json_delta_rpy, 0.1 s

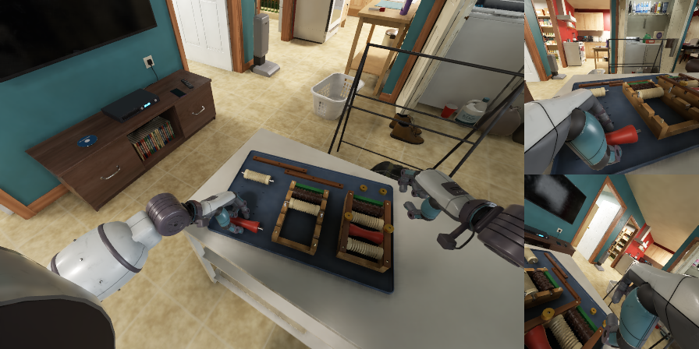R 640 -208 961, 34 17 -92, 83 41 38, 11, tips 24 36 134, 26 81 135, 8 54 93. L 487 220 811, 6 -52 -85, -100 -2 -6, 17, tips 21 -32 153, 23 -84 154, 9 -54 92. Camera 171 28 1472, 61 23 -76, 36 -93 0

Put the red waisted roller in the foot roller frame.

{"left": {"grip": 0.16, "index": {"index_x": 0.3, "index_y": 1.2, "index_z": 0.1}}}
